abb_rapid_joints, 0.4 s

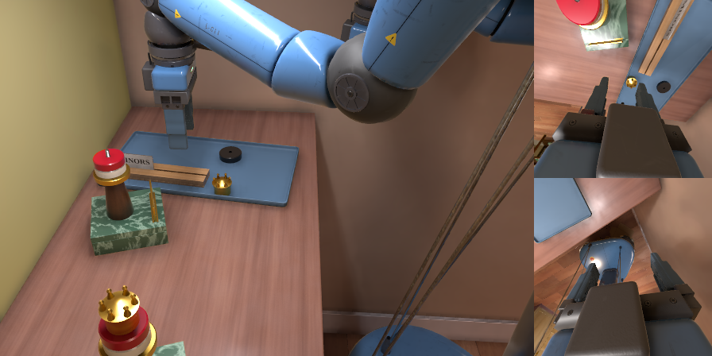R joints 3 -20 127 0 -102 -2, 324 -225 147, 8 0 -100, 0 -100 0, 94. L joints -15 20 84 0 -104 36, 537 90 156, 0 0 -100, 35 -94 0, 51. Torso joints 823. Camera 152 677 561, 30 -75 -58, -93 -38 1
T_ROB_R: MoveAbsJ [2.6,-20.1,126.7,0.4,-101.8,-2.5], vmax, fine, tool0;
T_ROB_R: g_MoveTo 94.0;
T_ROB_L: MoveAbsJ [-15.4,19.7,84.4,-0.1,-104.0,35.8], vmax, fine, tool0;
T_ROB_L: g_MoveTo 50.9;
Set_torso [822.9];

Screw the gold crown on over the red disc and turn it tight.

T_ROB_L: MoveAbsJ [-21.4,16.7,77.0,0.1,-93.5,72.3], vmax, fine, tool0;
